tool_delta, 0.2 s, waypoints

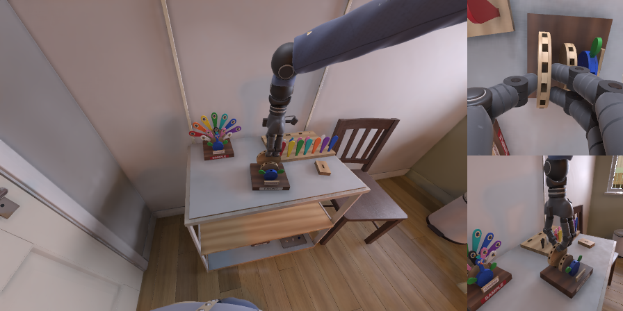R 161 439 531, 0 100 -6, 0 -6 -100, 9, tips 0 -18 176, 15 13 178, -15 14 178. Base. Camera 1335, 0 66 75, 100 0 0

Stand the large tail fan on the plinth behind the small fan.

R500500502500500500491t500517493i500489495m500490496 B500500500
